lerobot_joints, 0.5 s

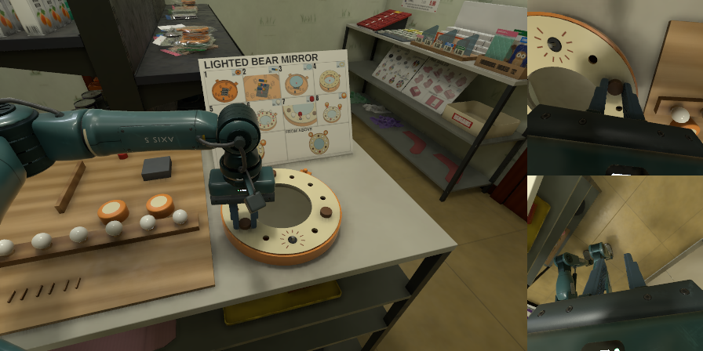R joints 126 80 -110 130 -76 98 54, 316 -315 157, 0 0 -100, -6 -100 0, 30. L joints 87 44 -90 110 -93 88 88, 426 162 52, 0 0 -100, -37 93 0, 24. Torso joints 309. Base. Head 17 39. Camera 111 25 448, 74 23 -63, 30 -96 0
{"right_j1.pos": 125.8, "right_j2.pos": 80.0, "right_j3.pos": -110.2, "right_j4.pos": 130.4, "right_j5.pos": -75.5, "right_j6.pos": 97.9, "right_j7.pos": 54.1, "right_grip.pos": 27, "left_j1.pos": 86.7, "left_j2.pos": 43.7, "left_j3.pos": -90.4, "left_j4.pos": 109.9, "left_j5.pos": -93.0, "left_j6.pos": 88.2, "left_j7.pos": 87.8, "left_grip.pos": 22, "t1.pos": 309.0, "forward.pos": 0.0, "left.pos": 0.0, "turn_left.pos": 0.0, "pan.pos": 17.2, "tilt.pos": 39.1}

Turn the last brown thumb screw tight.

{"right_j1.pos": 125.9, "right_j2.pos": 79.9, "right_j3.pos": -110.2, "right_j4.pos": 130.4, "right_j5.pos": -75.4, "right_j6.pos": 97.9, "right_j7.pos": 54.1, "right_grip.pos": 27, "left_j1.pos": 87.8, "left_j2.pos": 43.9, "left_j3.pos": -91.8, "left_j4.pos": 109.9, "left_j5.pos": -92.3, "left_j6.pos": 87.1, "left_j7.pos": 18.9, "left_grip.pos": 17, "t1.pos": 308.4, "forward.pos": 0.0, "left.pos": 0.0, "turn_left.pos": 0.0, "pan.pos": 17.2, "tilt.pos": 39.1}
